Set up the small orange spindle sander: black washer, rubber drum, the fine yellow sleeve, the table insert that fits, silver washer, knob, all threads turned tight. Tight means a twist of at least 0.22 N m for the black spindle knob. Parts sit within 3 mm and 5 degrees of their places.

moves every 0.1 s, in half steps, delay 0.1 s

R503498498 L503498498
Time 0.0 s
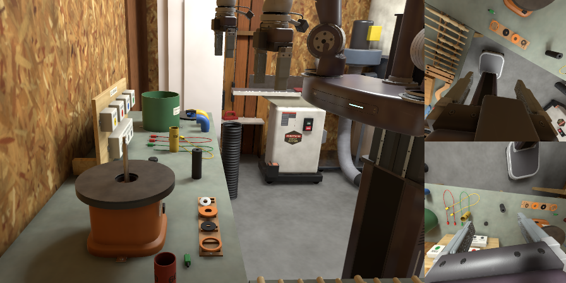C518 R511521554500600500533500406094e565430526 L536531450501600500467500594094e589432434

B502498504
B508494515
B515489531
B523484545
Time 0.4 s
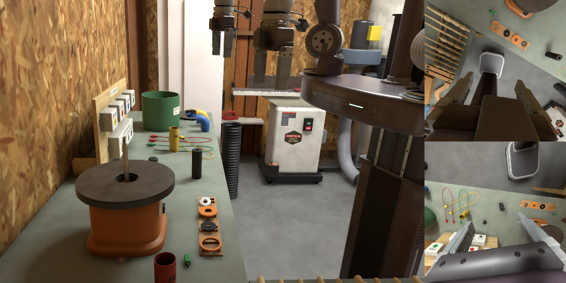C518 R507520551499600500536500407094e562430526 L535530448500600500464500593094e588432434

B529480556
B534476565
B536475570
B537475572
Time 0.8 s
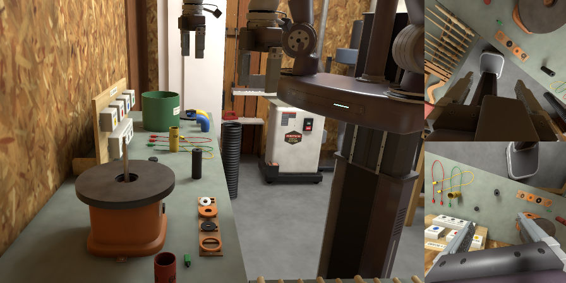C518 R479521534500600500552500415094e541430520 L525531438501600500448501586094e581432433

B535476569
B533478564
B529480557
B523484545
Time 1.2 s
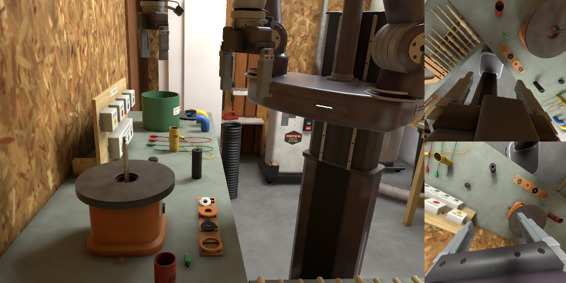C518 R452521509500600500568500427094e515430506 L517531423501600500432500574094e573432430

B515489531
B507494515
hold
hold
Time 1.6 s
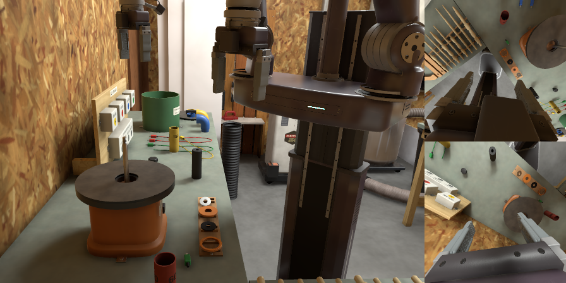C518 R443521497500600500573500432094e505429498 L514531417501600500427500568094e569431429

hold
hold
hold
L499500498
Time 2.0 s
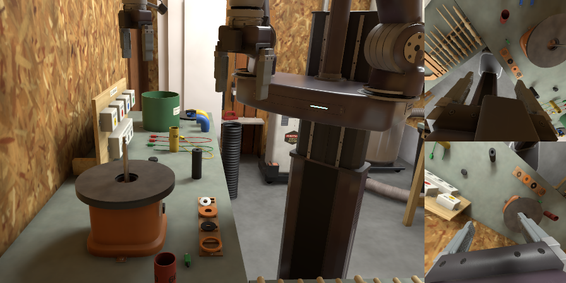C518 R444521498500600500573500432094e504430499 L515531418501600500427500568094e569432429

hold
hold
hold
R509506492500494500476 L510500490500496500500
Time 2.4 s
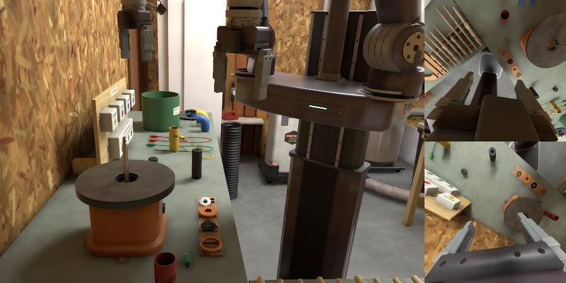C518 R444521498500600500573500432094e504430499 L515531417501600500427500568094e569432429

R515518480500484500500 L517502476501490502500
R527534462500472500500 L529504453501484502500
R540548445500462500500 L538508432500476500500
R553560432500452500500 L546510415500470500500
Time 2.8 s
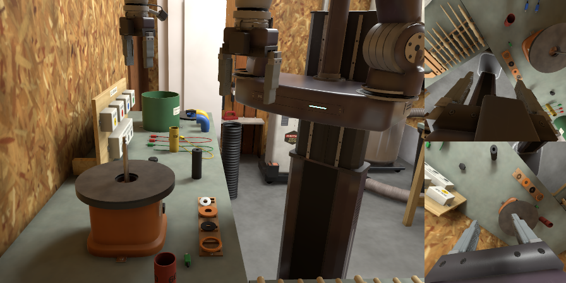C518 R447527492500600500583500444070e504430497 L519532410500600501421500561094e570431427

R561568423498444501500 L550512404498466501500
R567568422498444501500 L556514402497466499500
R571566424499446498500 L564518407499466498500
R575564426499448498500 L570526415499466498500
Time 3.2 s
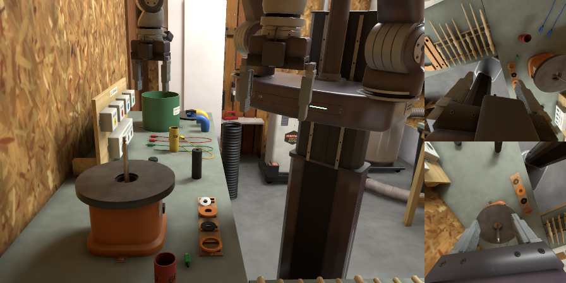C518 R462543473500600501599500485070e503433489 L531535388500600501407499537094e574432417

R581564427498448501500 L576534420497466499500
R584564435501450502500 L577544429497466499500
R586566445506450501500 L579552438497466499500
R583574455512450504500 L572554450496468498500
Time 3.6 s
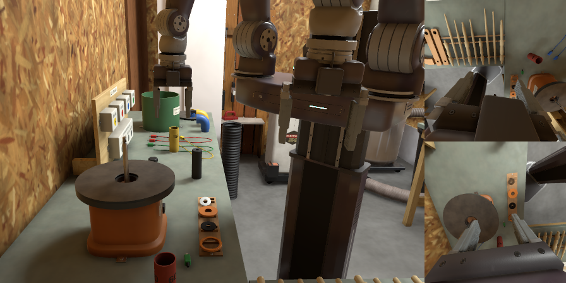C518 R478558459499600504597501523070e503438476 L546545372499600501401499512094e577435407

R577582464519450506500 L560552463498472497500
R568594475521448510500 L543540475499480498500
R559600483524448513500 L527524486497488499500
R549604490523448518500 L514510495497494499500
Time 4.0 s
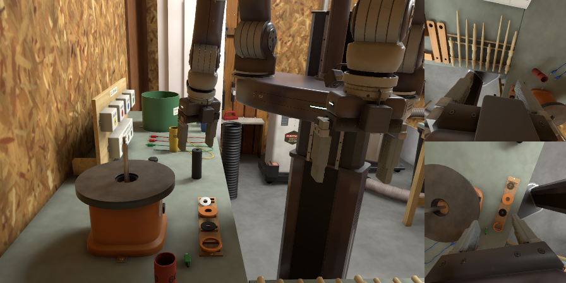C518 R491575453490598517584500554070e506449461 L555553366500600501400500498094e578439400

R538608495520446522500
R525614497520446525500
R517614496518446526500
R512606496513450525500
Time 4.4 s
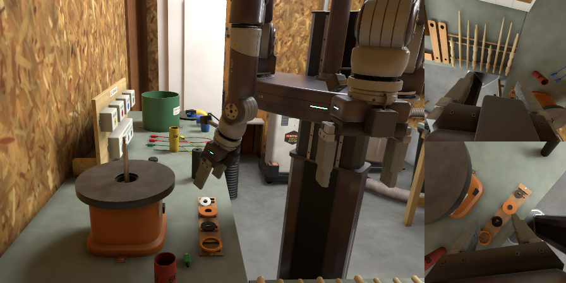C518 R499599451466590525557499582070e519474447 L556554366500600500400500496094e578439399

R509590496508458521500
R506564498504470517500
R503540498501480512500
R502518499
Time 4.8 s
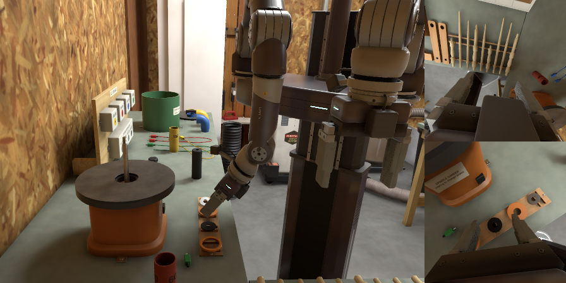C518 R501616450447582520533499594070e532498443 L556554366500600500400500496094e578439399

hold
hold
hold
hold
R499498503500498500500
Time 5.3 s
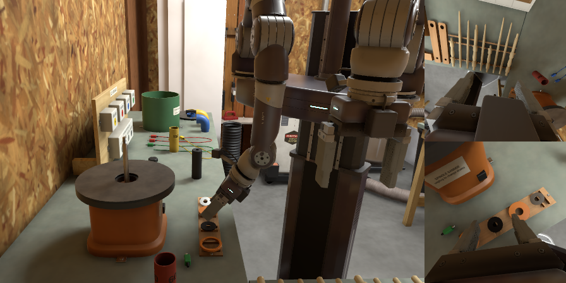C518 R501618450445582518531500595070e533501444 L556554366500600500400500496094e578439399

L502496506
R501498502500500500500
hold
hold
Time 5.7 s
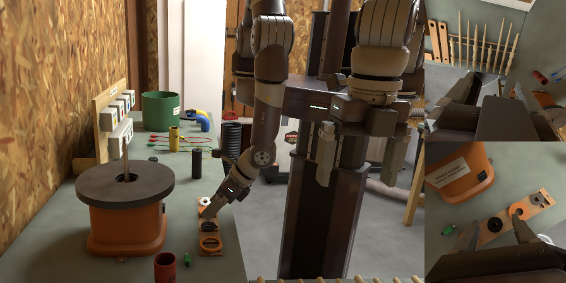C518 R501617450445582517530500595070e533501444 L556554366500600500400500496094e578439400

R499500503
hold
R496500501500500500488
R489502495
R487508495
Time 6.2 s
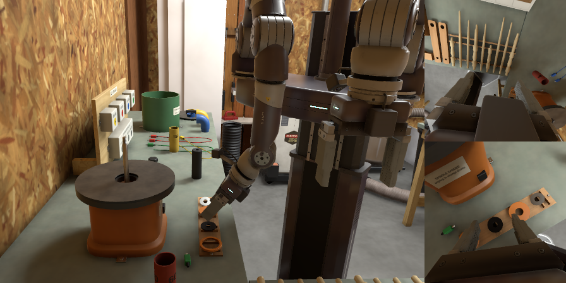C518 R500618450445582518530500595062e533501444 L556554366500600500400500496094e578439399

R491514497
R494522499
R498530501
R501534502
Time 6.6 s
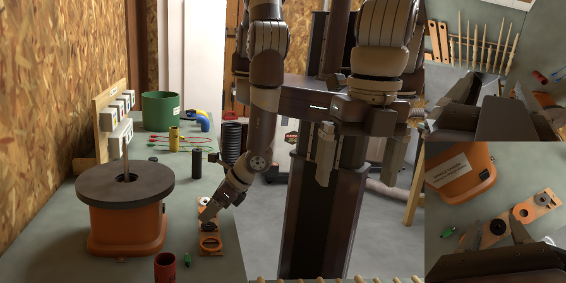C518 R498621448445582518530500595058e531505443 L556554366500600500400500496094e578439399

R501530502
R501524502
R501518502
R500512500
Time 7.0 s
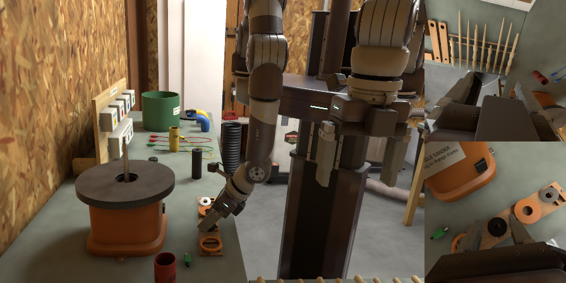C518 R498628449445582518531500595058e531512443 L556554366500600500400500496094e578439400

R500508500
R499504503
hold
hold
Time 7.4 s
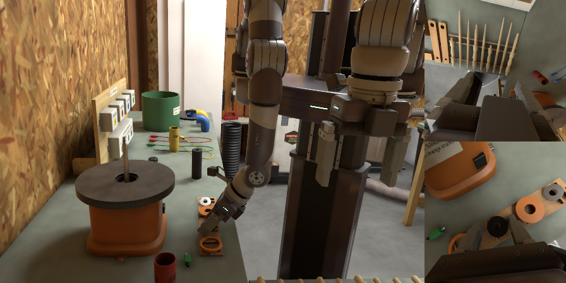C518 R498630448445582518530500595058e531514443 L556554366500600500400500496094e578439400

hold
R501498502500500500478
hold
hold
hold
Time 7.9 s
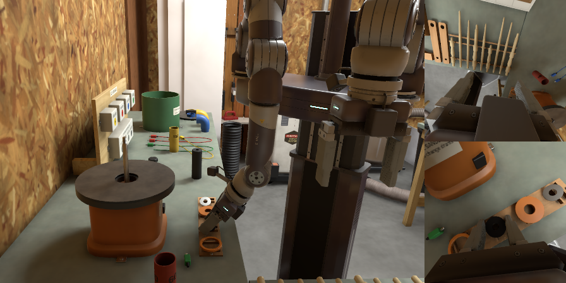C518 R498630448445582518530500595043e531514443 L556554366500600500400500496094e578439400

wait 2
R499500503500500500504
R499498503
R499486503
R498470501
R494446499
R490424500
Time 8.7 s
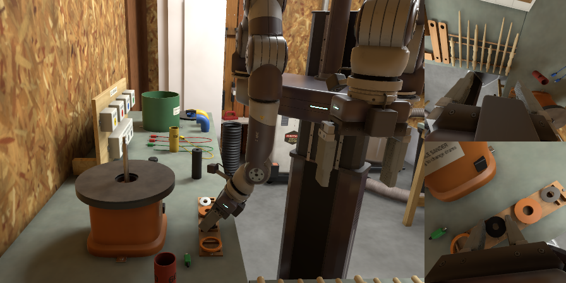C518 R498626448446582517530500595043e530507443 L556554366500600500400500496094e578439400

R484404499500502500500
R479392498
R473388497501504502500
R469388497
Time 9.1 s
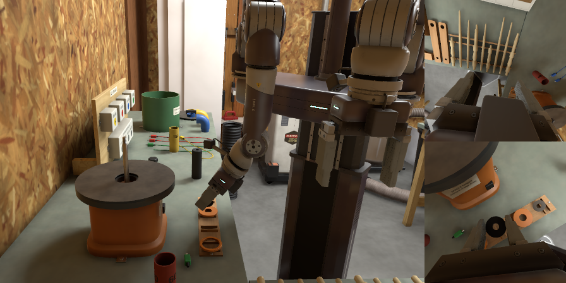C518 R495608448446583517531500595043e528491445 L556554366500600500400500496094e578439399

R459394497501504502500
R448402495
R432414494
R418422494501502502500
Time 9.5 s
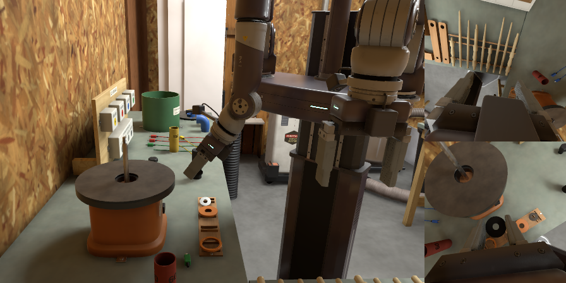C518 R486585446447583518533500595043e521470451 L556554366500600500400500496094e578439399

R411426494501504502500
R407428496
R407434499499502503500
R407438499499502503500
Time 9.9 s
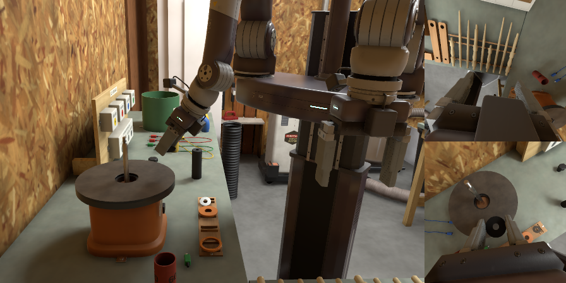C518 R465568445447583520535500594043e509456460 L556554366500600500400500496094e578439400

R411450498
R422464496501502502500
R442478497 L501498502
R462488497
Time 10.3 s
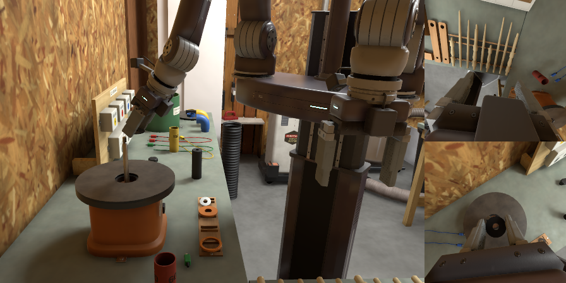C518 R449559445447582520536500593043e503453462 L556554366500600500400500496094e578439400

R482494498
hold
hold
hold
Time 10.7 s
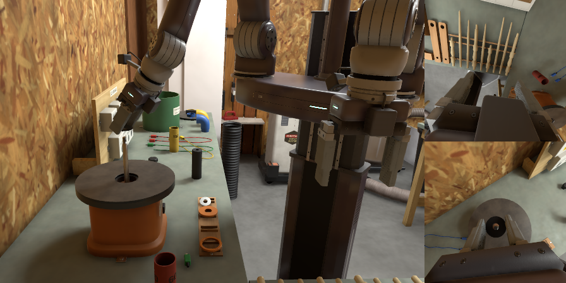C518 R444558445447582521536500593043e500453462 L556554366500600500400500496094e578439400

hold
hold
hold
R502498503
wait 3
R502510499
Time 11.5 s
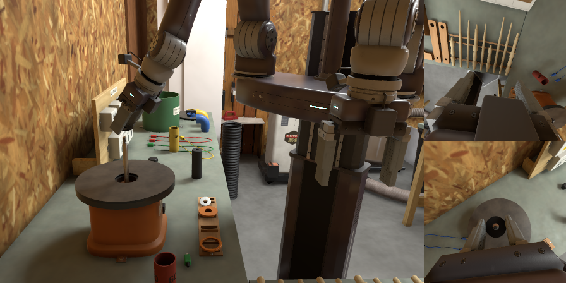C518 R444558445447582521536500593043e501453462 L556554366500600500400500496094e578439400

R501520497
R501520497
R502514499
R503512501
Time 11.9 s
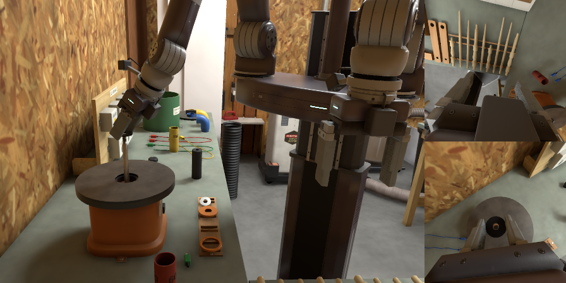C518 R444561444447582521536500593043e499456461 L556554366500600500400500496094e578439400

R501510502
R501512502
R501514502
R501514502
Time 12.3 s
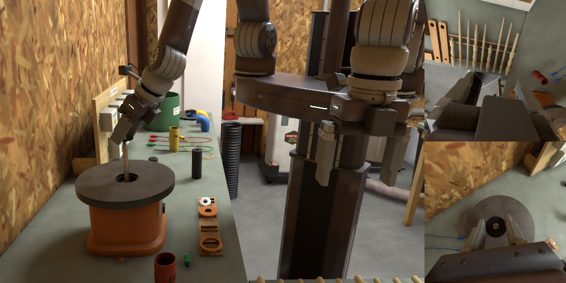C518 R444564444447582521536500593043e499458460 L556554366500600500400500496094e578439400

R501516502
R501516502
R501516502
R501528504
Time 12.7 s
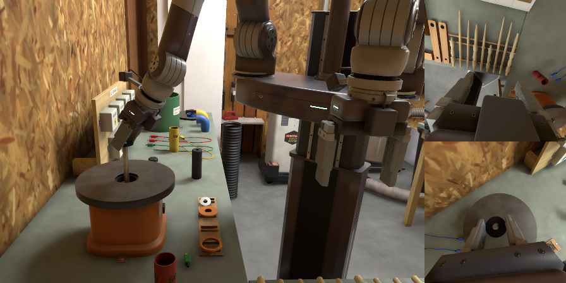C518 R444568444447582521536500593043e498461459 L556554366500600500400500496094e578439400

R501538504
R501542504
R501542504
R501544504
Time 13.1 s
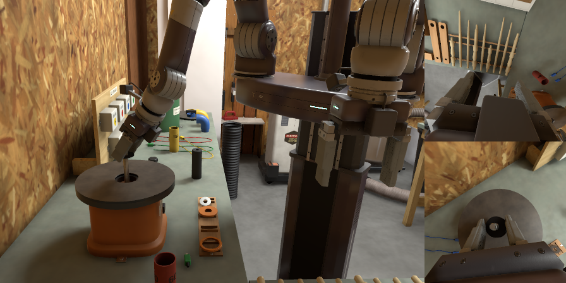C518 R444578444447582521536500593043e495469456 L556554366500600500400500496094e578439400

R501542504
R501538504
R501530504
R501522504
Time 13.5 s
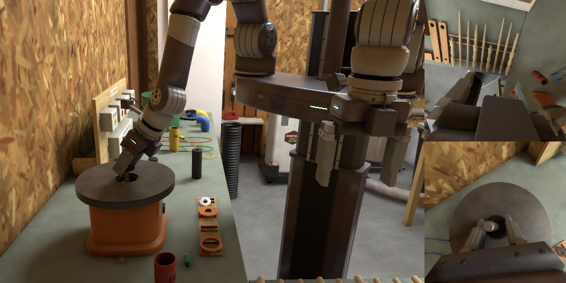C518 R444585444447582520536500593043e494474454 L556554366500600500400500496094e578439400

R501514504500502500513
hold
hold
R501498502
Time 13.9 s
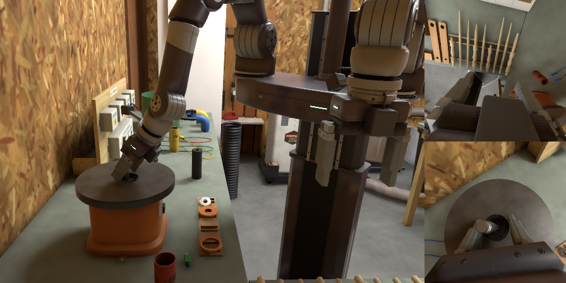C518 R444588444447582521537500593056e493477453 L556554366500600500400500496094e578439400

hold
hold
hold
R512490496
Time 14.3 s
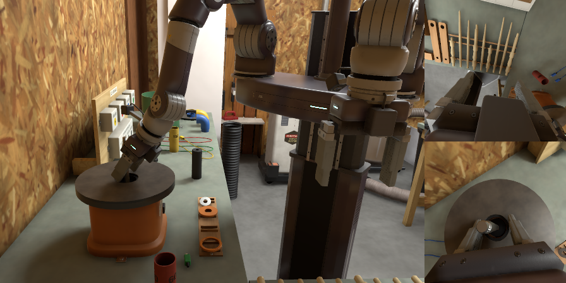C518 R444588444447582521537500593056e493477453 L556554366500600500400500496094e578439400

R526478492
R544462486
R559446486500502500500
R564426497498506497500
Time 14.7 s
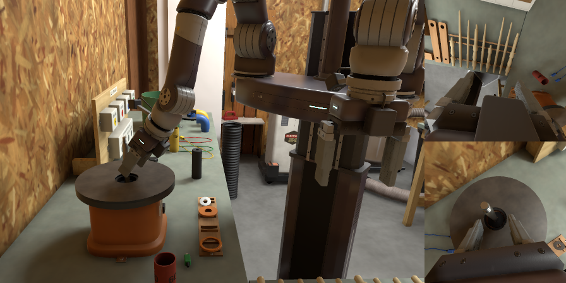C518 R451582442447582521537500593056e497473453 L556554366500600500400500496094e578439400

R560414512497512492512
R535408537495518486500
R509414559493524483500
R490436577492528481500
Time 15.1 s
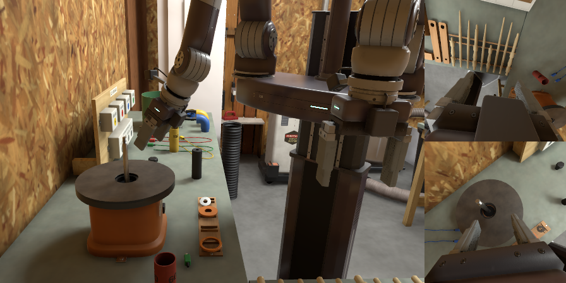C518 R460562447456587523548501588068e506452462 L556554366500600500400500496094e578439400

R481466591490530482500
R480504604490530482500
R486534612489530484500
R494552614490526485500
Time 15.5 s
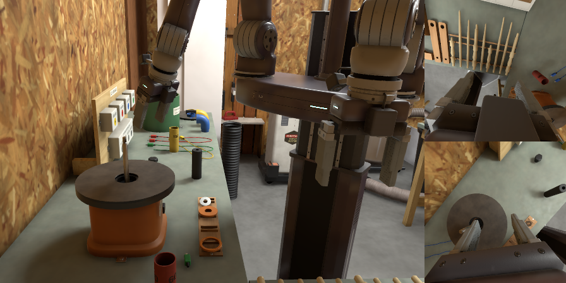C518 R457560465471593523563501578068e502446472 L556554366500600500400500496094e578439400

R502558618489524488500
R510558620490524490500
R516556618490522490500
R525554614489522491500
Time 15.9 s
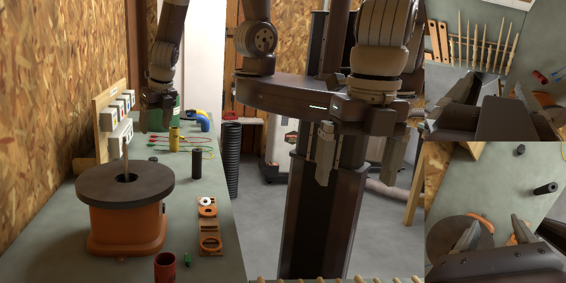C518 R458574493485597518577500564068e489453488 L556554366500600500400500496094e578439400

R534552613490522492500
R545552610490520492500
R555554608490522492500
R564554599488522494500
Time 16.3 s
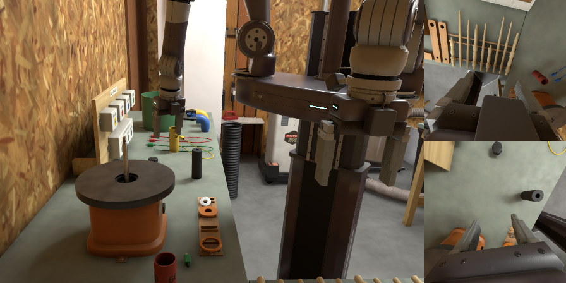C518 R465585514492599512585500553068e487459502 L556554366500600500400500496094e578439399

R571554592488522494500
R571550575488520494500
R565544559491518494500
R549532542495514496500
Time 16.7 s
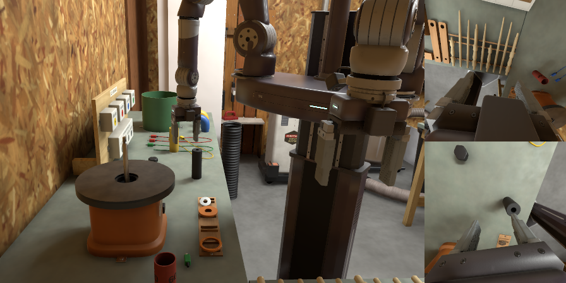C518 R480596531498600502592501539068e489469522 L556554367500600500400500496094e578439399

R533522523496510498500
R518510509
hold
R501498502
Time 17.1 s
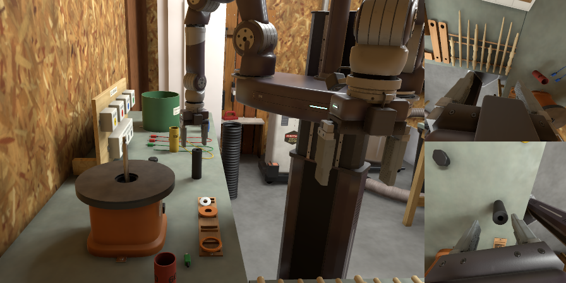C518 R486600536500600499594500534068e492474530 L556554367500600500400500496094e578439400

hold
hold
R509502503
R518506505
R517510503
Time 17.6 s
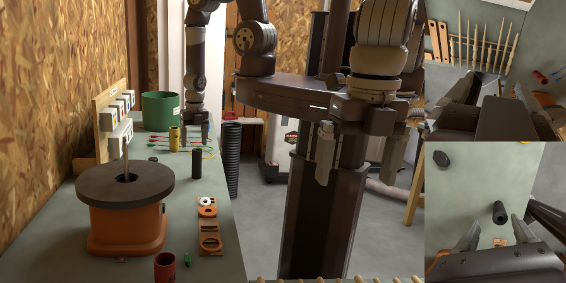C518 R486600536500600500594500534068e493474530 L556554367500600500400500496094e578439400

R511516502
R506526501
R503536501
R502540499
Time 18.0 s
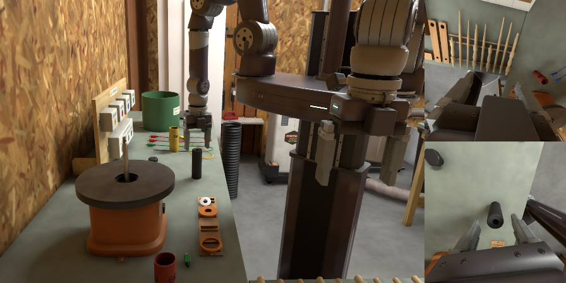C518 R489605537500600500594500534068e495478531 L556554367500600500400500496094e578439400

R500540500
R500540500
R503540501
R503534501
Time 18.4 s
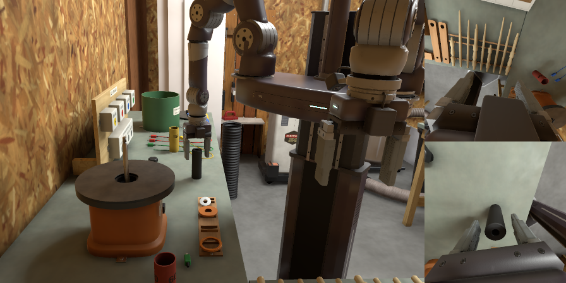C518 R488614537500600500594500534068e495487531 L556554367500600500400500496094e578439400

R502524499
R500516500
R500510500
hold
